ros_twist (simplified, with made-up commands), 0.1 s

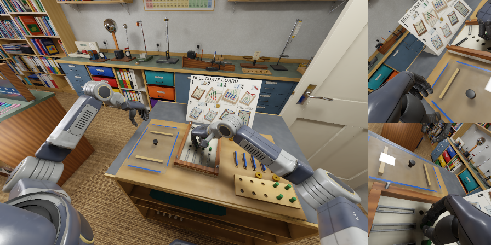R 536 39 62, 5 3 -100, 56 83 5, 2, tips 15 38 124, 24 54 125, 6 56 125, -10 43 56, -22 42 51. L 551 334 151, 0 0 -100, -91 42 0, 39, tips 15 -20 124, 21 -74 125, 4 -74 125, -12 -74 122, -28 -76 109. Base. Camera 117 19 563, 74 16 -65, 21 -98 0

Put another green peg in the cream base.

right_twist: {linear: {x: 0.000, y: -0.001, z: -0.020}, angular: {x: 0.00, y: 0.00, z: 0.00}}
right_gripper: {position: 0.000}
right_thumb: {thumb_x: 0.000, thumb_y: 0.000, thumb_z: 0.000}
right_index: {index_x: 0.000, index_y: 0.000, index_z: 0.000}
right_middle: {middle_x: 0.000, middle_y: 0.000, middle_z: 0.000}
right_ring: {ring_x: 0.000, ring_y: 0.000, ring_z: 0.000}
right_little: {little_x: 0.000, little_y: 0.000, little_z: 0.000}
left_twist: {linear: {x: 0.000, y: 0.000, z: 0.000}, angular: {x: 0.00, y: 0.00, z: 0.00}}
left_gripper: {position: 0.040}
left_thumb: {thumb_x: 0.000, thumb_y: 0.000, thumb_z: 0.000}
left_index: {index_x: 0.000, index_y: 0.000, index_z: 0.000}
left_middle: {middle_x: 0.000, middle_y: 0.000, middle_z: 0.000}
left_ring: {ring_x: 0.000, ring_y: 0.000, ring_z: 0.000}
left_little: {little_x: 0.000, little_y: 0.000, little_z: 0.000}
cmd_vel: {linear: {x: 0.000, y: 0.000}, angular: {z: 0.00}}
